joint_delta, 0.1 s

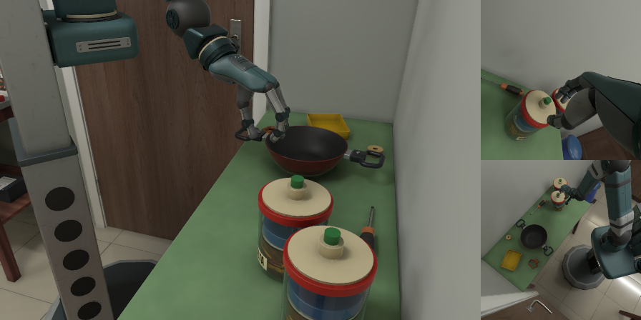R joints 73 33 133 -37 0, 218 -473 253, 7 -24 -97, 28 -93 25, 38, tips 15 20 125, 24 73 125, 6 73 125. Torso joints 783. Base. Camera -137 -974 531, 46 75 -48, 85 -52 0

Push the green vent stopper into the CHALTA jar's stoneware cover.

R501498576381500499t500500500i500500500m500500500 B500500500
